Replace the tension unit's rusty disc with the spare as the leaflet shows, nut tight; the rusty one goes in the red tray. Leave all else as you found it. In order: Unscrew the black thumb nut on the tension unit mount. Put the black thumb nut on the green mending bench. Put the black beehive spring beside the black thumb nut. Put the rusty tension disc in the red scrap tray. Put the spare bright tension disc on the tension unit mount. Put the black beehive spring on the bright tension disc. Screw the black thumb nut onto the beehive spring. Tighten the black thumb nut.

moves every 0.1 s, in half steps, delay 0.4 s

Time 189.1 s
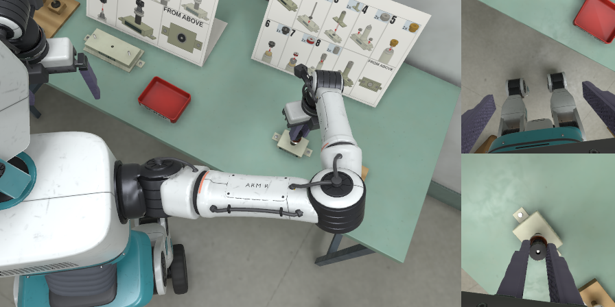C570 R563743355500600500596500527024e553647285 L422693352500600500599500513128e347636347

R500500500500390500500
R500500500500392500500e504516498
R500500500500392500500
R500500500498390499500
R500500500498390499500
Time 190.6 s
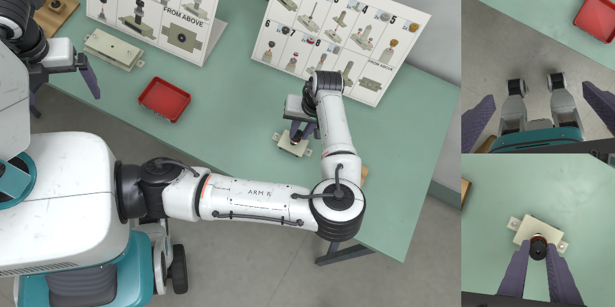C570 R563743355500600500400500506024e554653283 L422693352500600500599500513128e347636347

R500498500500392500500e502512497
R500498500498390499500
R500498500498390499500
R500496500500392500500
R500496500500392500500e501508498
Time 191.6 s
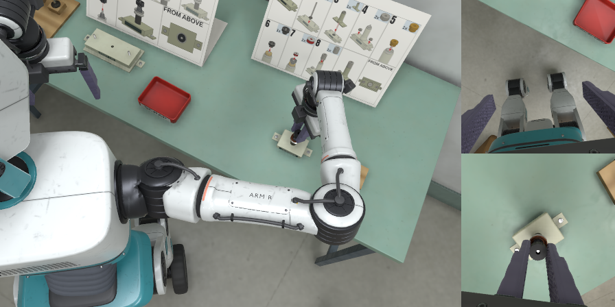C570 R563742355500600500542500409024e555657282 L422693352500600500599500513128e347636348

R500500500500478500500
hold
hold
R498484499500502500500
R494470495500506500500
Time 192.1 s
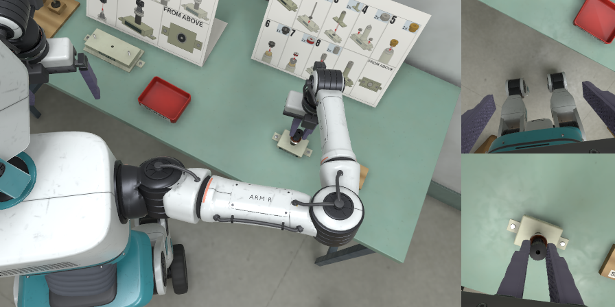C570 R563741355500600500597500477024e555659281 L422693352500600500599500513128e347636348

R484474485500512500500
R472486477500520500500
R461496468500528500500
R455502464499534502500
R455510464500534503500
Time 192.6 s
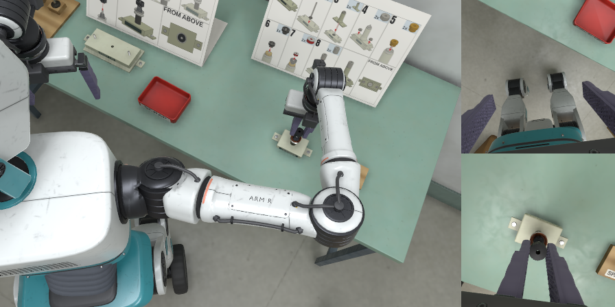C570 R562738354500600500597500475023e555658280 L422693352500600500599500513128e347636347

R461524466500530503500
R471552476500522500500
R482578487500514500500e506508509
R492584494e511516518
R498574499
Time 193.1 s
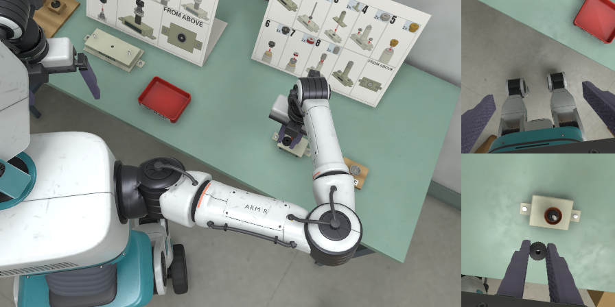C570 R552737346500600500587500451023e551654272 L422693352500600500599500513128e347636347

R500554500500500500500
R500534500
R501518498
R500506500500500500512
R500502500
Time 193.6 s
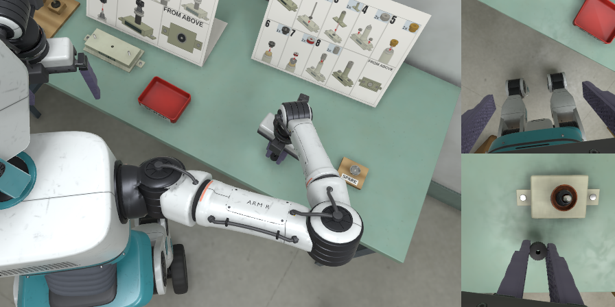C570 R547757342500600500581500441023e553656276 L422693352500600500599500513128e347636348

hold
hold
hold
hold
hold
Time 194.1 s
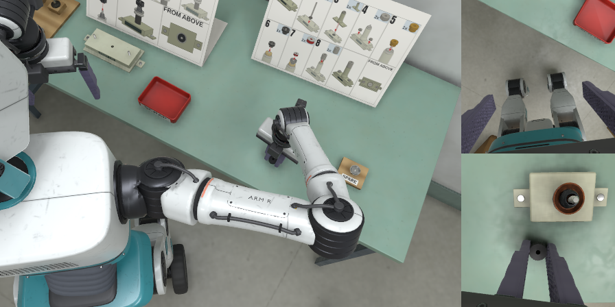C570 R548761342500600500581500441023e553656277 L421693352500600500599500513128e347636348

hold
R500484500
R500466500
R500444500
R500428500e488492469
R508424506500500500500e491496476
R518430516500500500490e497500490
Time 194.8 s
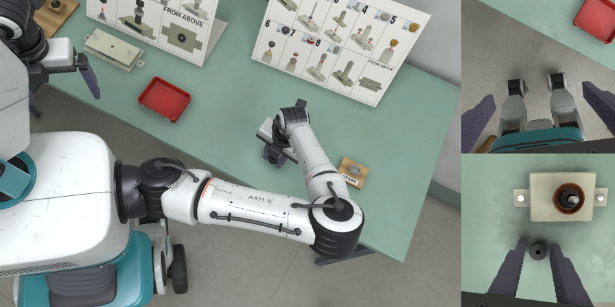C570 R548759342500600500581500441035e553655275 L422693352500600500599500513128e347636348

R536452532
R554474545
R557494548
R549506542
R531522526
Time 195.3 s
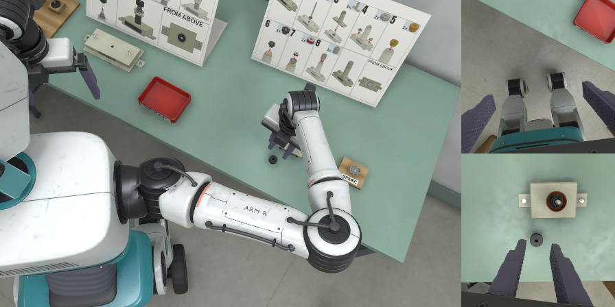C570 R550740344500600500581500441035e552655272 L421693352500600500599500513128e347636348

R516536512
R506536505
R502528501
R498518499
R500508500
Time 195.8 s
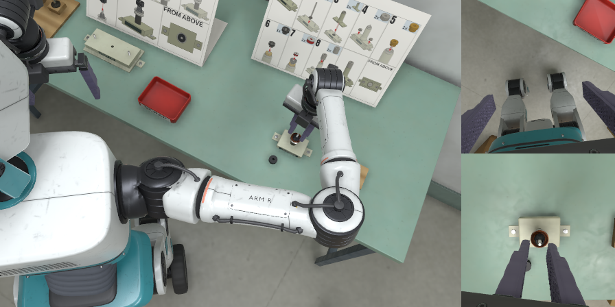C570 R562742354499600499581500441025e555658282 L422693352500600500599500513128e347636348

R500502500
hold
R500500500500500500488
hold
hold
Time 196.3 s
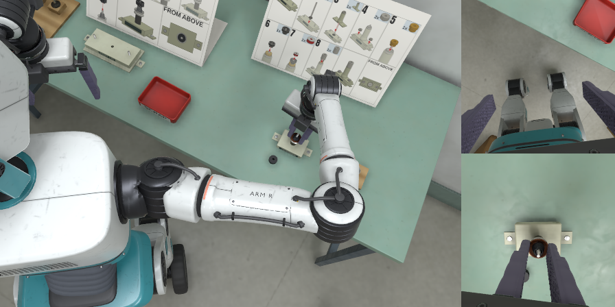C570 R563747355500600500581500441025e555658283 L422693352500600500599500513128e347636348

hold
R500502500500500500494
hold
hold
hold
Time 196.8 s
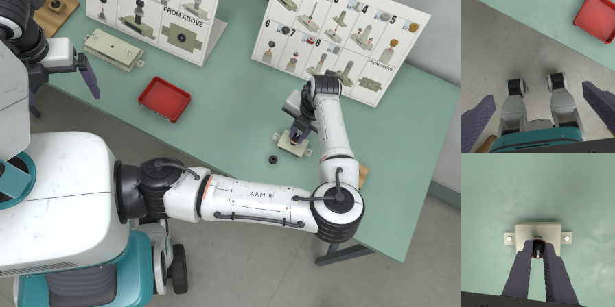C570 R563747355500600500581500441016e555658283 L421693352500600500599500513128e347636348

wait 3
R500484500
R500466500
R500452497
R498452489e496500479
R496466465
R494486441
R494506425
R493524422
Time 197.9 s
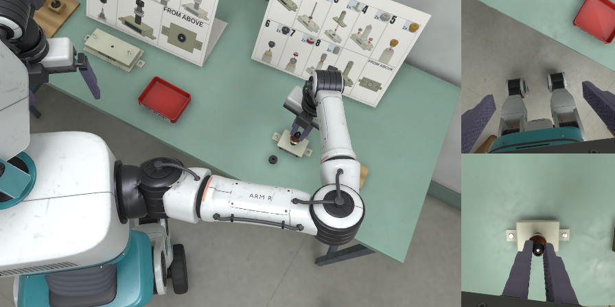C570 R562741354500600500581500441016e555657281 L422693352500600500599500513128e347636348

R495554444
R497580470
R499584492e510514513
R501572498e513518520
R500552500e511516516
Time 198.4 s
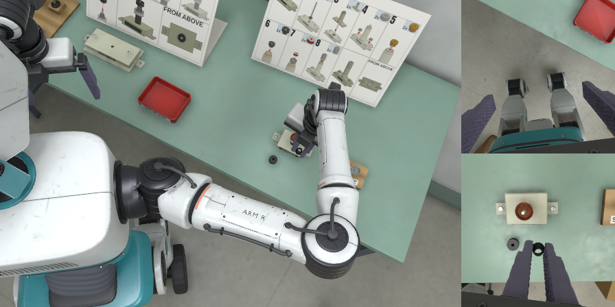C570 R561739339500600500581500441016e549653266 L422693352500600500599500513128e347636348

R500534500e507510510
R500518500e502502507
R500508500500500500524
hold
hold
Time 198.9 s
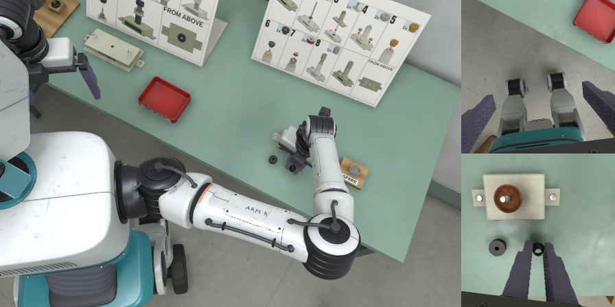C570 R561758335500600500581500441016e551656269 L422693352500600500599500513128e347636348

hold
hold
hold
hold
hold
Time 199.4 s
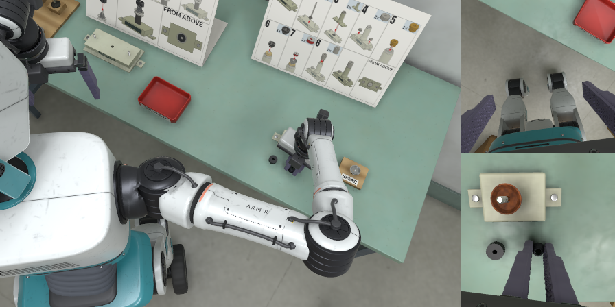C570 R561761335500600500581500441034e551657270 L422693352500600500599500513128e347636347

hold
hold
R500498500
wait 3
R500486500500506500500
R500470500500514500500
R500450500500524500500
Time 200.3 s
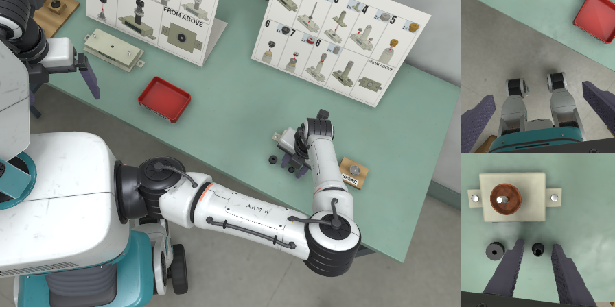C570 R561760335500600500581500441040e551657270 L422693352500600500599500513128e347636347

R500436500500530500500
R500434503500534500500
R500440507500534500500e494494488
R502454514500530500500
R502470524500528500500
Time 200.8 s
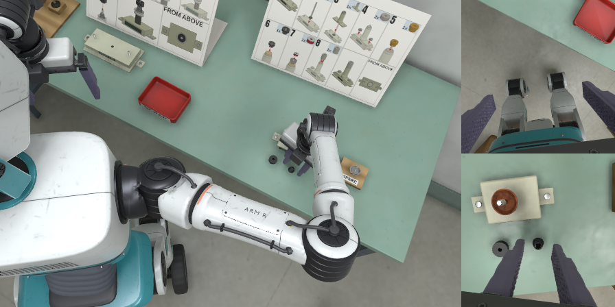C570 R561752335500600500572500431040e550655268 L422693352500600500599500513128e347636347

R502482534499530502500
R505488544500532500500
R504494551500534500500
R506498555500534500500
R504502548500530500500
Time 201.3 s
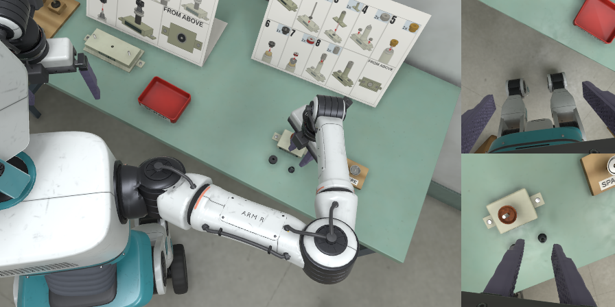C570 R561739340500600500545500411040e550653268 L422693352500600500599500513128e347636348

R504504535501524498500
R503506522503520500500
R502512511502518501500
R501518506500520500500
R500524503501522498500
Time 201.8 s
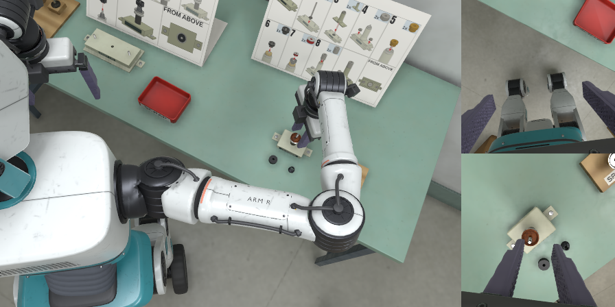C570 R562738352500600499520499402040e554655278 L422693352500600500599500513128e347636348

R502526501501524498500
R500526500500526500500
R500528500500518500500e502508507
R500524500500502500500e502508504
R500514500500468500500e502508501
